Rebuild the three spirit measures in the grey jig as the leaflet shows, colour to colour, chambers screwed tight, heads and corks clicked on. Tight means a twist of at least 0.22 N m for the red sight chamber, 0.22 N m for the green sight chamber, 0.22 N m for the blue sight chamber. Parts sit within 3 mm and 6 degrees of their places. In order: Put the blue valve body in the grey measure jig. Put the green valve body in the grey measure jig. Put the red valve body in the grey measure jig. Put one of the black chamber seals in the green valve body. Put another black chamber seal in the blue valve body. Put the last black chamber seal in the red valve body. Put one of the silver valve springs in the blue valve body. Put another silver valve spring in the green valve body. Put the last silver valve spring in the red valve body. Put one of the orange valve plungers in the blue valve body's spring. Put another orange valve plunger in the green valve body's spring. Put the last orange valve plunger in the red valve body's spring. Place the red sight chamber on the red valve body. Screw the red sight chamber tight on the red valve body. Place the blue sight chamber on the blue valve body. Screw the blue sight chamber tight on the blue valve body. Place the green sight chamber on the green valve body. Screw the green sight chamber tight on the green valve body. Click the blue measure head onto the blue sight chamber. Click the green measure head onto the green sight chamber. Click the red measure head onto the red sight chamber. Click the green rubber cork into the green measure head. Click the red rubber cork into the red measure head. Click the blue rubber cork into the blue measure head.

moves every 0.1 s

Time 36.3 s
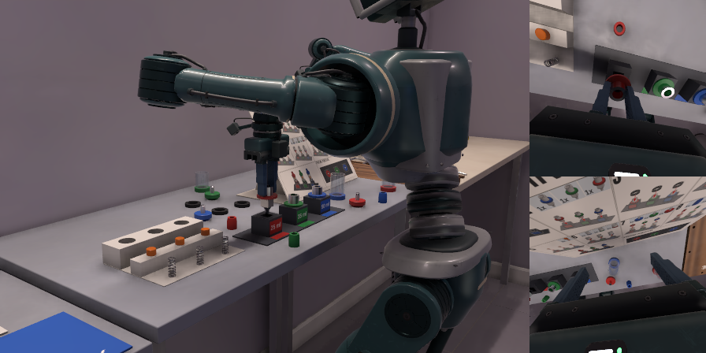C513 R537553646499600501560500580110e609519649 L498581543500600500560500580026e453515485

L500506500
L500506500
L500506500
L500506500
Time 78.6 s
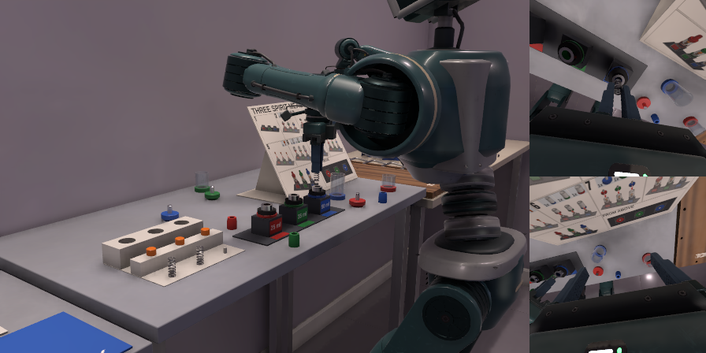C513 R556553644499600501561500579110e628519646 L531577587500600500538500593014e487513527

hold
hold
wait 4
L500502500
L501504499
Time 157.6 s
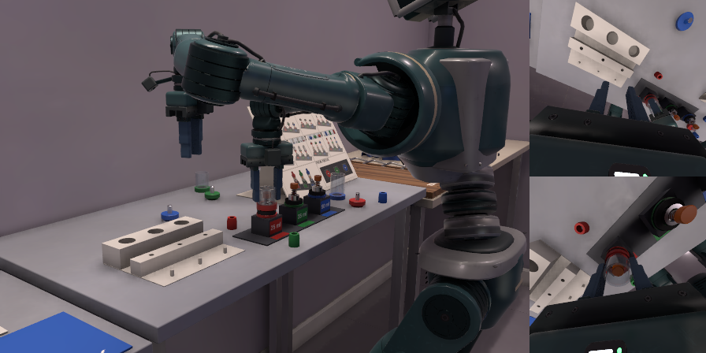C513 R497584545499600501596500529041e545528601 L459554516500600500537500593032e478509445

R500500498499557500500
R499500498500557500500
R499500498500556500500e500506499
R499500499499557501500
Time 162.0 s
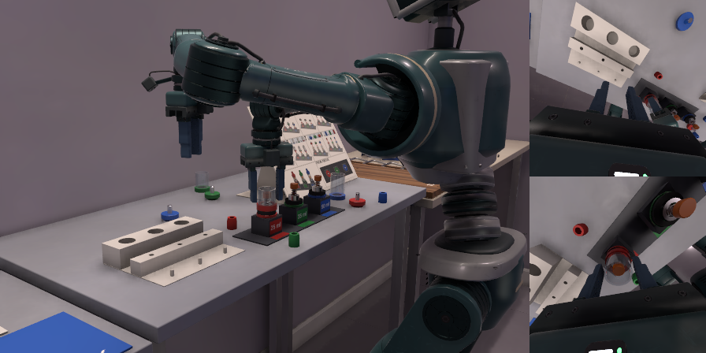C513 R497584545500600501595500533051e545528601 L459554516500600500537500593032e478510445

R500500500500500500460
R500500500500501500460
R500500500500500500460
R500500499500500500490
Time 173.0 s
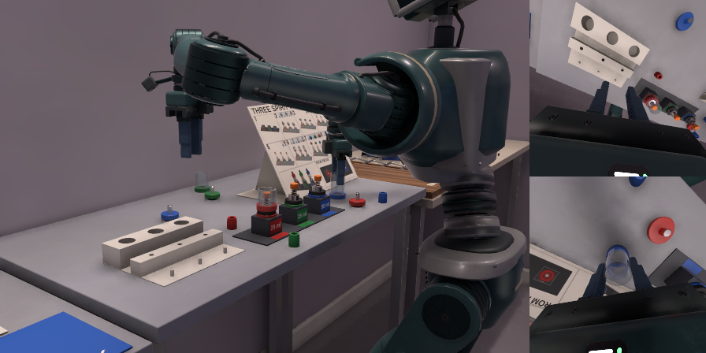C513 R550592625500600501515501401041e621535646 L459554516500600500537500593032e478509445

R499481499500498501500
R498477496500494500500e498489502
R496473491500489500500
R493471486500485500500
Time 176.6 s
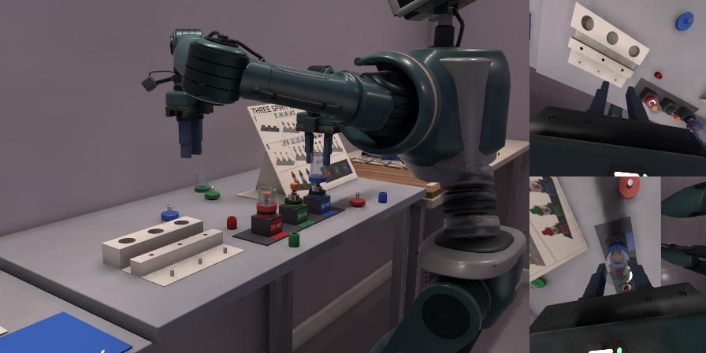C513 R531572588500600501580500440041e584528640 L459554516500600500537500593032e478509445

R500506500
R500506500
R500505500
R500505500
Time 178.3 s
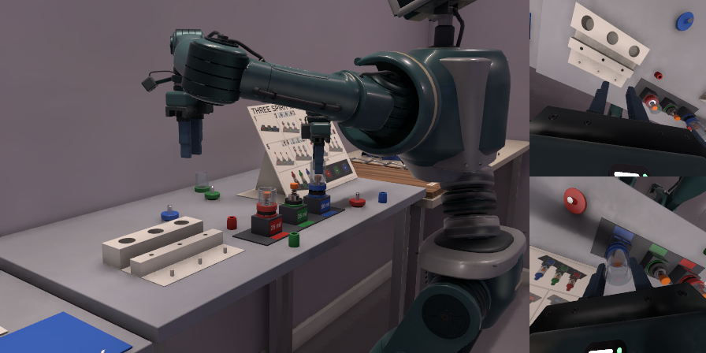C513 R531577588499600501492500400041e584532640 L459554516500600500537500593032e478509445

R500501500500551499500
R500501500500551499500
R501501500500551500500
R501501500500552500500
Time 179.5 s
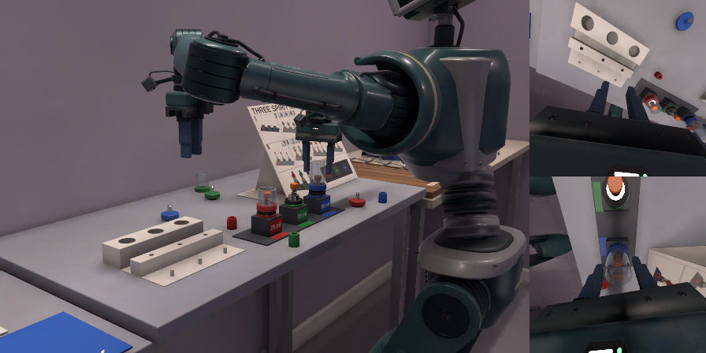C513 R531577588499600501410499543051e584533640 L459554516500600500537500593032e478509445

R500500500500496500500
R500500500500477500500
R500500500500457500500
R500500500500446499500
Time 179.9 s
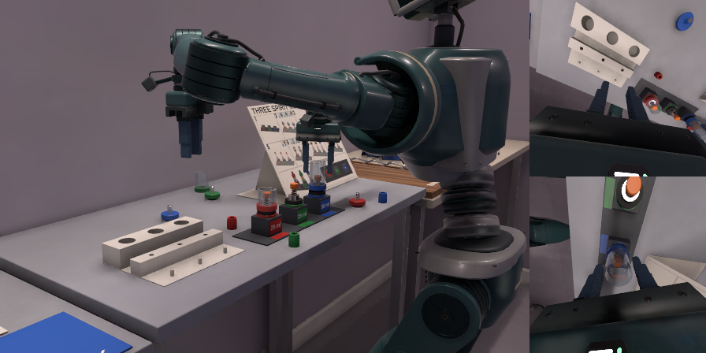C513 R531577588499600501401499513051e584533640 L459554516500600500537500593032e478509445

R500500500500443499500
R500499500500443500500
R500499500499443500500
R500500500500443500500
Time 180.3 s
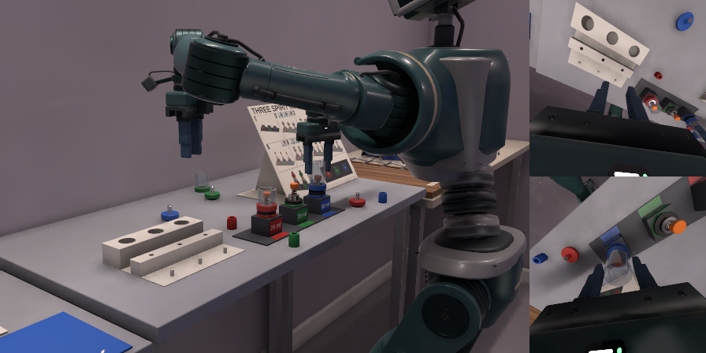C513 R531577588500600501422500437051e584532640 L459554516500600500537500593032e478509445

R500500500500443500500
R500500499500443500500e500495501
R500500500500443500500
R500500500500444500500
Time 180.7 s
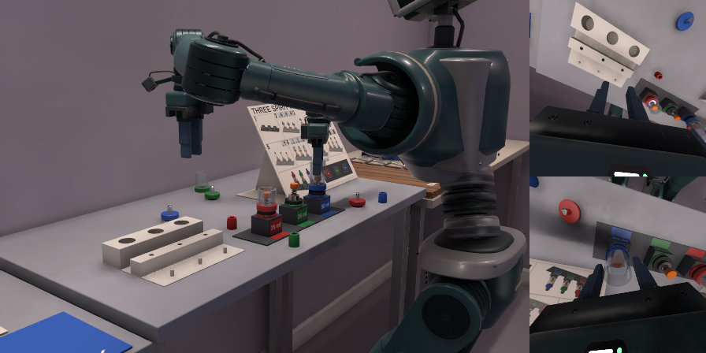C513 R531577588500600501483501401051e584531640 L459554516500600500537500593032e478509445

R500499500499443500500
R500500500499443500500
R500500500500444500500
R500500500500444500500
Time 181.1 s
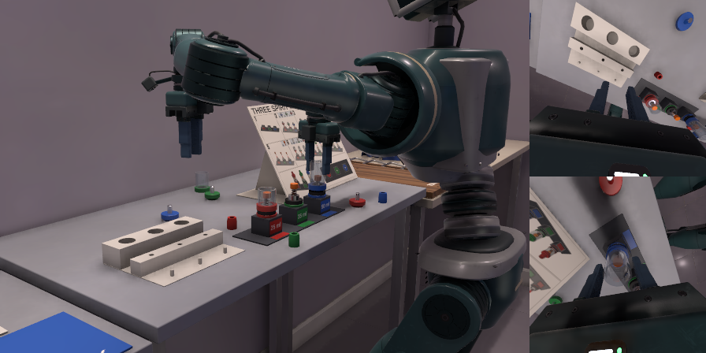C513 R531577588500600501568501426051e584531640 L459554516500600500537500593032e478509445

R500500500500442500500
R500500500500443500500
R500500500500443500500
R500500500500444500500
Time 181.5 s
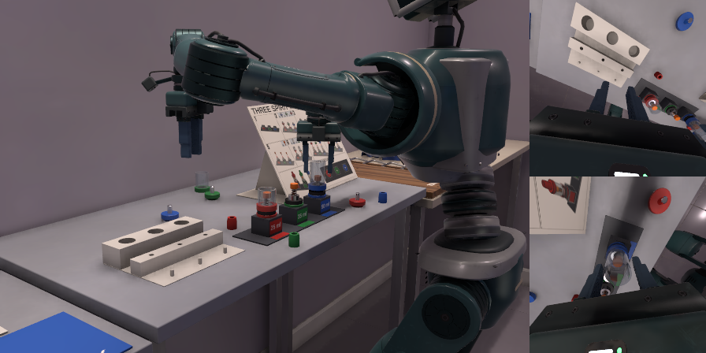C513 R531577588500600501600500499051e584531640 L459554516500600500537500593032e478509445

R500500500500443500500e502495502
R500500500500443500500
R500499500500444500500
R500500500500443500500
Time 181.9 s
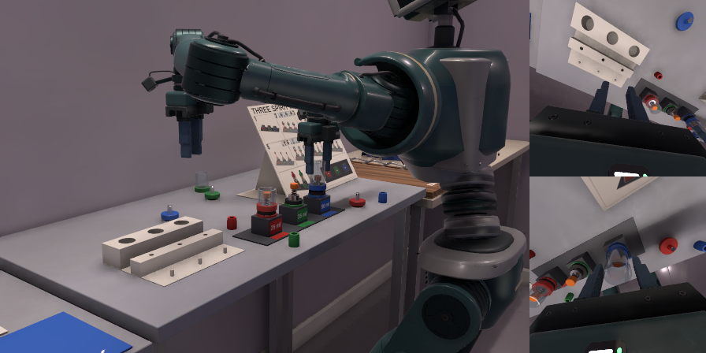C513 R531577588499600501569500572051e584529640 L459554516500600500537500593032e478509445

R500500500500443500500
R500500500500443499500
R500500500500443499500
R500500500500443500500
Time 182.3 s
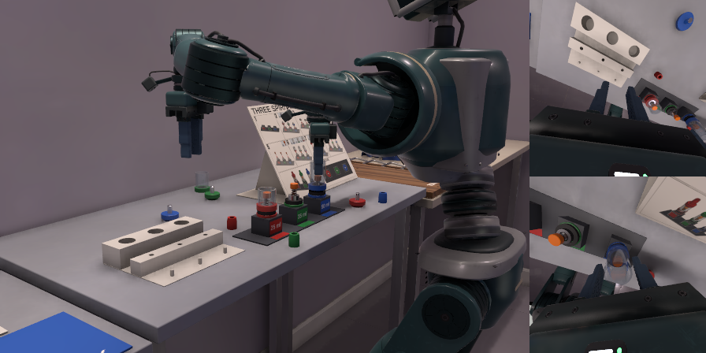C513 R531577588500600501494499600051e584529640 L459554516500600500537500593032e478509445

R500500500500447500500
R500500500500466500500
R500500500500486500500
hold
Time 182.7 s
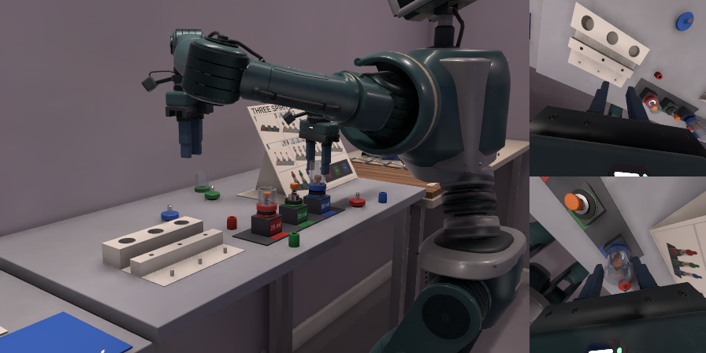C513 R531577588500600501446499584051e584529640 L459554516500600500537500593032e478509445

R500500500500500500460
R500500500500501500460
R500500500500501500460
R500500500500500500460
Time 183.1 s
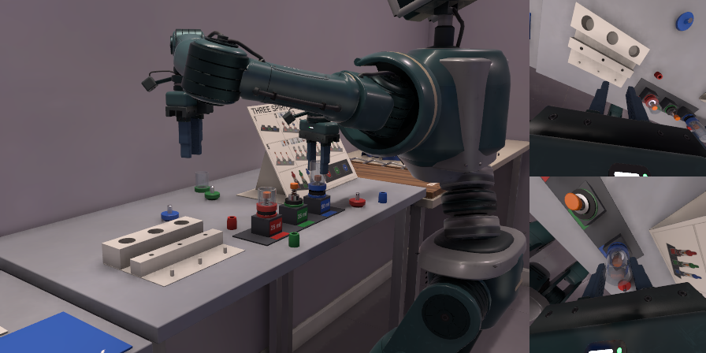C513 R531577588500600501446499584042e584529640 L459554516500600500537500593032e478509445

R500500500500500500490
R500500500500500500490
R500500500500500500490
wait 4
R500500500500523500500
R500500500500546500500
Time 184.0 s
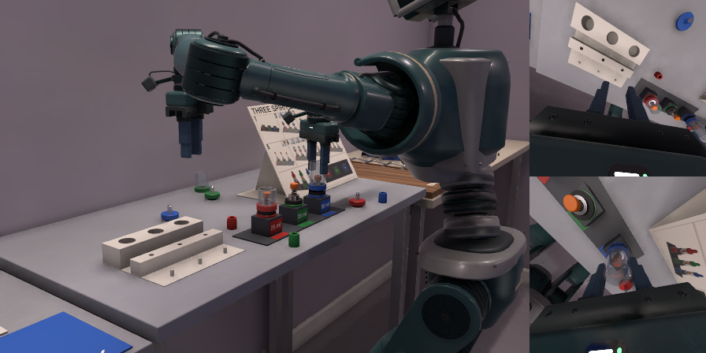C513 R531577588500600501456499590041e584529640 L459554516500600500537500593032e478509445

R500500500500555500500e500499500
R500500500500556500500
R500500500500557500500
R500500500500557500500
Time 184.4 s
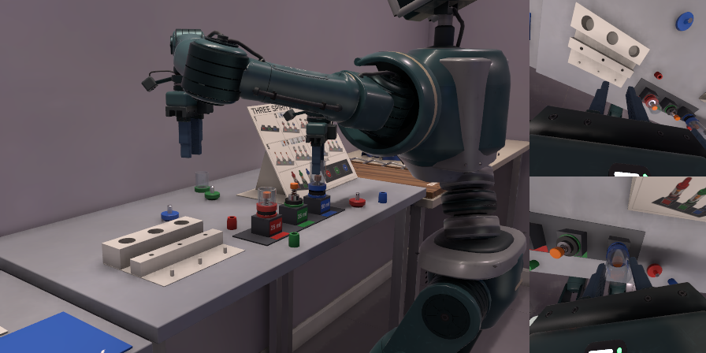C513 R531577588500600501535500594041e584529640 L459554516500600500537500593032e478509445

R500500500500556500500
R500500500500556500500
R500500500500556500500
R500500500500556500500e501498501
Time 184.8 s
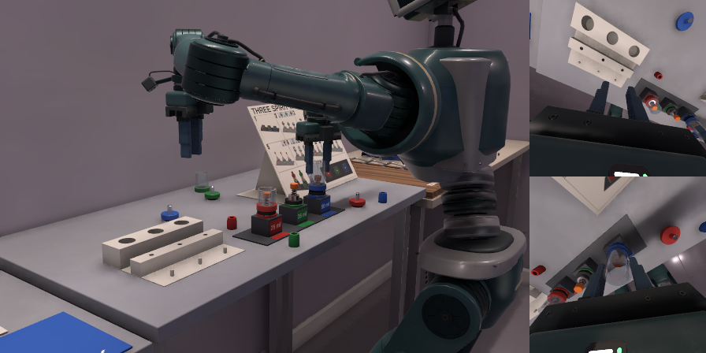C513 R531577588499600501592500539041e584530640 L459554516500600500537500593032e478509445

R500500500500557500500
R500500500500558500500
R500500500500557500500
R501500500500557500500
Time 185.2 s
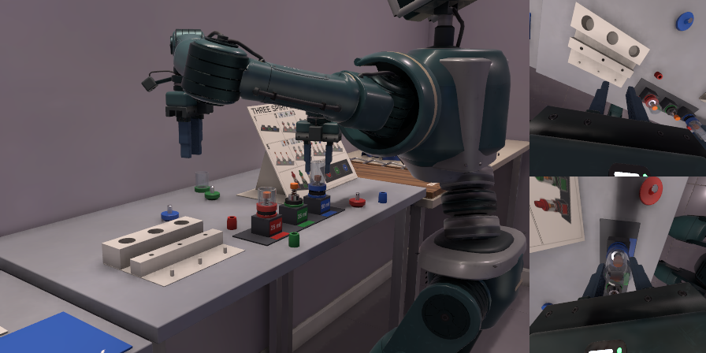C513 R531577588499600501591501459041e584530640 L459554516500600500537500593032e478509445

R501500500500557500500
R500500500500556499500
R500500500500557499500
R500500500500557500500
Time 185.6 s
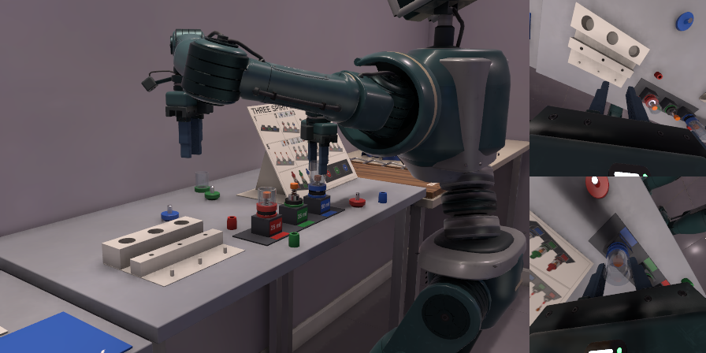C513 R531577588500600501533501406041e584531640 L459554516500600500537500593032e478509445

R501500500500557500500
R501500500500556500500e500498500
R500500500500556500500
R500500500500557500500
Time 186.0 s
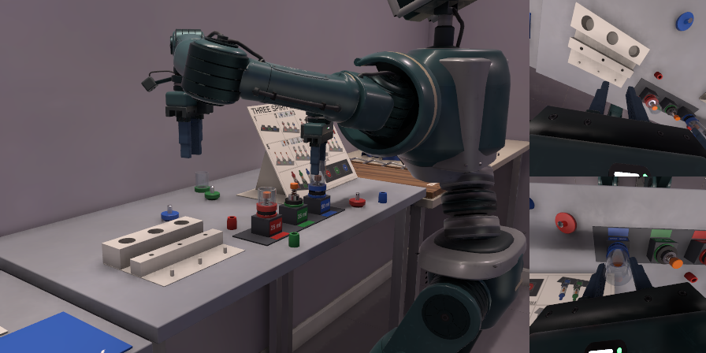C513 R531577588499600501453500412041e584531640 L459554516500600500537500593032e478509445

R500500500500557500500
R500500500500557500500
R500500500500557500500
R500500500500557500500
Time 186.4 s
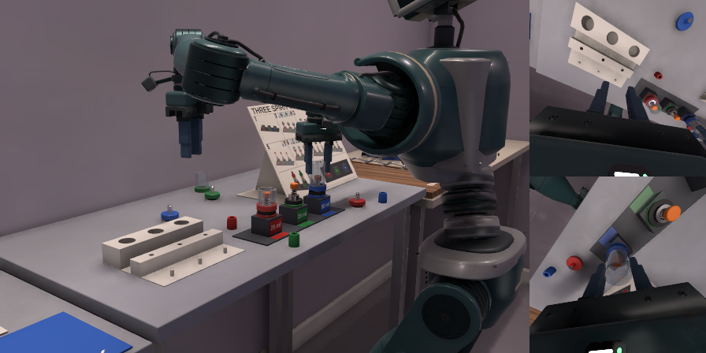C513 R531577588499600501407500463041e584532640 L459554516500600500537500593032e478509445

R500500500500557500500
R500500500500553500515
R500500500500534500510
hold
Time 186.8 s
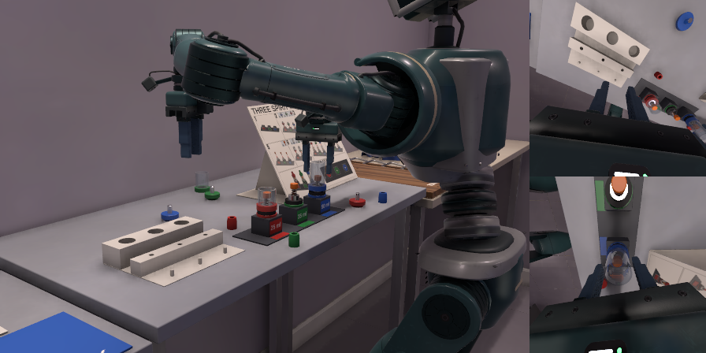C513 R531577588499600501409499541051e584534640 L459554516500600500537500593032e478509445

R500500500500502500500
R500500500500497500500
R500500500500477500500
R500500500500456500500e501496501
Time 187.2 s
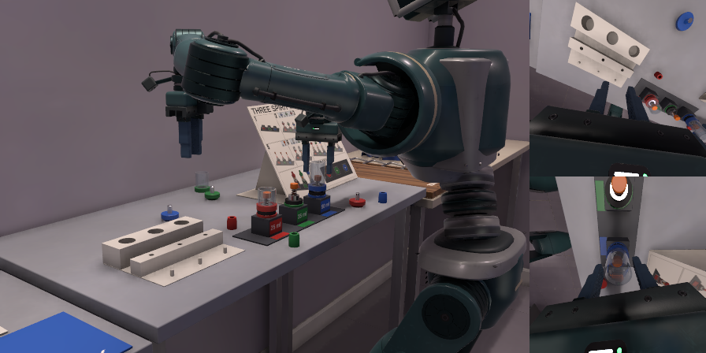C513 R531577588499600501405499531051e584534640 L459554516500600500537500593032e478509445

R500500500500446500500
R500500500500444500500
R500500500500443500500
R500499500500442500500
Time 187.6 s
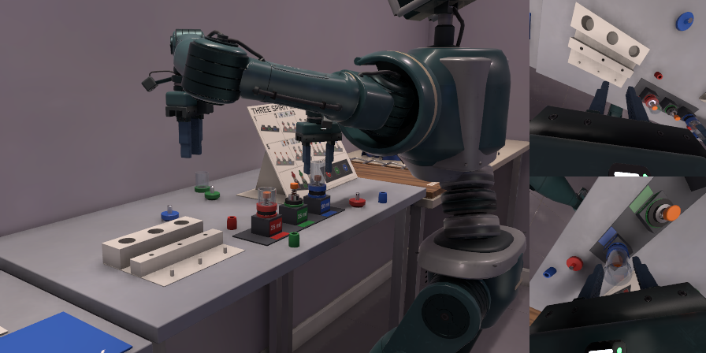C513 R531577588499600501411500455051e584532640 L459554516500600500537500593032e478509445

R500500500500442500500
R500500500500443500500
R500500500500443500500
R500500500500443500500
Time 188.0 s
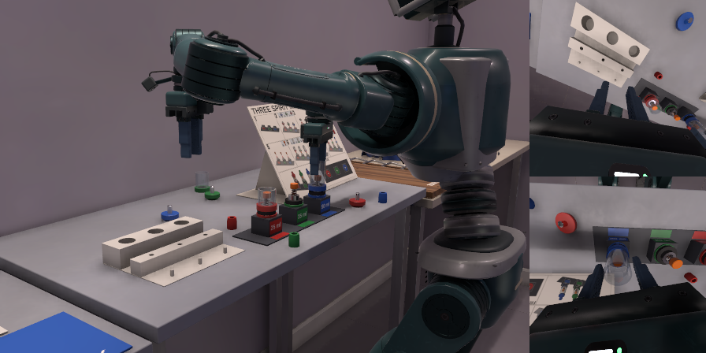C513 R531577588499600501473501404051e584532640 L459554516500600500537500593032e478509445

R500500500500443500500
R500500500500443500500
R500500500500443500500
R500500500500444500500e500494501
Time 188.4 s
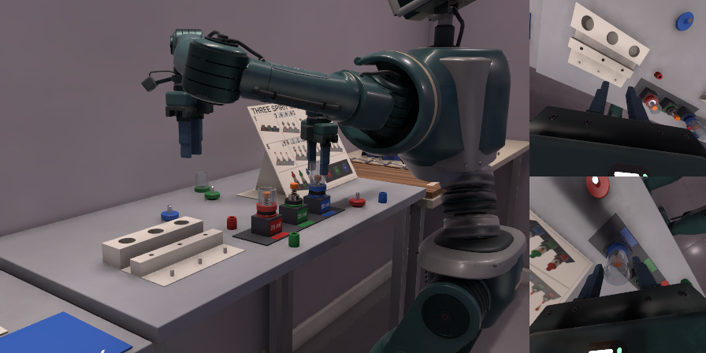C513 R531577588499600501543501410051e584531640 L459554516500600500537500593032e478509445

R500500500500444500500
R500500500500443500500
R500500500500444500500
R500500500500443500500
